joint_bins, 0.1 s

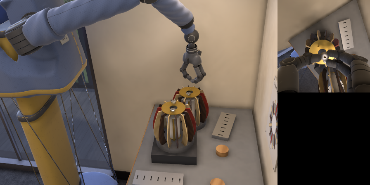R joints 109 -1 -128 88 -52 20 -143, 778 137 282, 1 0 -100, 79 -61 1, 13, tips 0 -18 158, 15 18 160, -15 17 160. Torso joints 902. Base. Camera 780 -1311 1071, -19 84 -51, 98 16 -10

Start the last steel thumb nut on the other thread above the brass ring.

125 125 127 126 130 127 123 0 128 128 128 128 128 128 128 128 128 128 128 128 128
